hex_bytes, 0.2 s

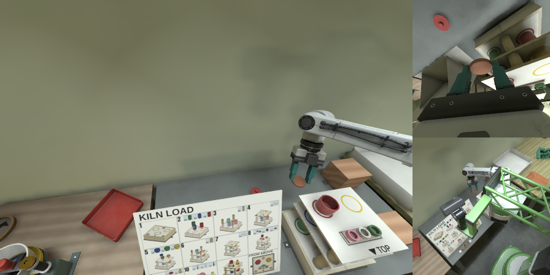R 361 511 337, -10 91 -41, 97 0 -26, 47. Base. Camera 1488, 0 67 75, 100 0 0

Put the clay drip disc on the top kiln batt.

7109D275A89A81393E861800800800
